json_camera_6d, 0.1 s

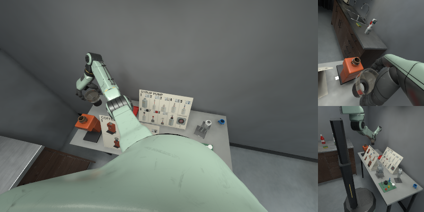R -466 -76 803, 0 54 84, -92 34 -22, 84, tips 19 5 149, 31 108 151, 8 108 150, -14 52 67. Base. Head 12 57. Camera 961, 0 -54 -84
{"arm": {"position": [-0.466, -0.076, 0.803], "rotation": [0.403, 0.769, -0.497, -0.915, 0.337, -0.221], "gripper": 0.084, "thumb": [0.019, 0.005, 0.149], "index": [0.031, 0.108, 0.151], "middle": [0.008, 0.108, 0.150], "ring": [-0.014, 0.052, 0.067]}, "base": [0.000, 0.000, 0.000], "head": [0.201, 1.000]}

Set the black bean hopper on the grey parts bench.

{"arm": {"position": [-0.455, -0.071, 0.847], "rotation": [0.255, 0.816, -0.518, -0.967, 0.215, -0.138], "gripper": 0.069, "thumb": [0.022, 0.039, 0.146], "index": [0.030, 0.093, 0.151], "middle": [0.008, 0.089, 0.147], "ring": [-0.014, 0.052, 0.067]}, "base": [0.000, 0.000, 0.000], "head": [0.200, 0.998]}
